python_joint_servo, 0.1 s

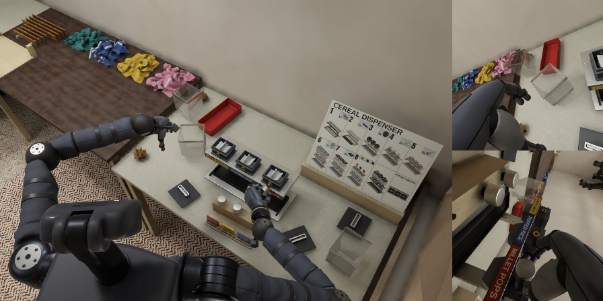R joints -1 65 -30 123 -18 -34 4, 519 -320 193, 79 -46 -40, 50 86 1, 27, tips 16 26 124, 24 67 125, 7 68 125, -10 42 56, -22 42 51. L joints 94 25 -95 86 61 -69 66, 651 69 308, 0 1 -100, -100 3 0, 77, tips 15 -1 124, 24 -92 126, 6 -93 126, -10 -40 66, -22 -39 59. Torso joints 735. Base. Camera -195 -320 1337, 61 11 -78, 12 -99 -5
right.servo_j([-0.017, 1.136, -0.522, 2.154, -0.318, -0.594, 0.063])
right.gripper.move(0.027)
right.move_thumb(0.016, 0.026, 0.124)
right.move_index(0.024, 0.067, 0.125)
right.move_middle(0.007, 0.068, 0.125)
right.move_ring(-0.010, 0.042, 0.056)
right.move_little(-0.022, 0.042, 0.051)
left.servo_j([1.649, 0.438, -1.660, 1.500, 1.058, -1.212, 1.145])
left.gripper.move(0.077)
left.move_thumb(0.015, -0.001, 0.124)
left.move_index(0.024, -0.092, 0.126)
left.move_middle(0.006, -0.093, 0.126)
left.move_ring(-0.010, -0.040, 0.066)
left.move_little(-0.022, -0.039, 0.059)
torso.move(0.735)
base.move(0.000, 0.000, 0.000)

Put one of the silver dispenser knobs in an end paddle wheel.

right.servo_j([-0.003, 1.137, -0.525, 2.139, -0.305, -0.582, 0.058])
right.gripper.move(0.013)
right.move_thumb(0.020, 0.065, 0.107)
right.move_index(0.021, 0.045, 0.117)
right.move_middle(0.006, 0.049, 0.117)
left.move_middle(0.006, -0.093, 0.125)
left.move_ring(-0.010, -0.041, 0.065)
left.move_little(-0.021, -0.039, 0.059)
